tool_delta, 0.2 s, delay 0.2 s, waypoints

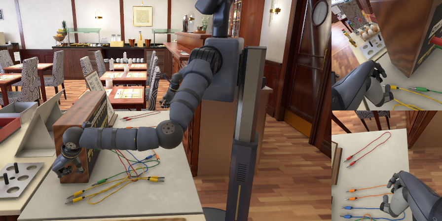R -30 495 1597, -60 65 -46, 18 67 72, 11, tips 17 28 106, 17 66 108, 7 43 74, -10 40 66, -21 39 59. L -348 537 846, 23 94 26, 95 -16 -27, 11, tips 17 -28 106, 17 -65 108, 7 -43 74, -10 -40 66, -22 -39 60. Camera 635, 0 31 95, 100 -1 0

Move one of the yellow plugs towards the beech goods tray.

R500500500500500500501t499500500i500500500m500500500r500500500l500500499 L477486517500492533501t500500500i500500500m500500500r500500498l501500500
